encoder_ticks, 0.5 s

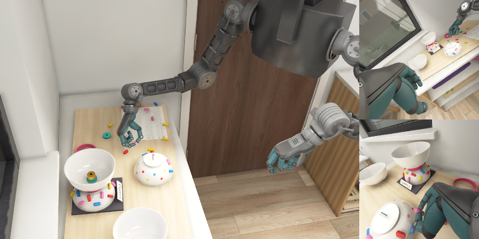R joints 15 13 17 81 41 -74 15, 582 -333 99, -1 68 -74, 92 -28 -27, 1, tips 18 34 106, 18 57 108, 7 44 68, -10 41 60. L joints 32 51 -22 115 66 -79 -2, 519 242 314, 0 0 -100, -77 64 0, 40, tips 15 -19 125, 23 -74 125, 6 -74 125, -10 -40 66. Torso joints 458. Base. Camera 1408 492 1183, -62 -46 -63, -62 78 4
2218,2196,2240,2970,2514,1204,2217,1,18,34,106,18,57,108,7,44,68,-10,41,60,2409,2632,1793,3359,2803,1150,2022,40,15,-19,125,23,-74,125,6,-74,125,-10,-40,66,458,0,0,2048

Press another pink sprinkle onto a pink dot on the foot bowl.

2221,2184,2225,2949,2498,1237,2271,0,18,37,105,19,55,107,7,44,68,-10,42,60,2410,2632,1793,3359,2804,1149,2022,40,15,-19,124,23,-74,125,6,-75,125,-10,-40,66,458,0,0,2048
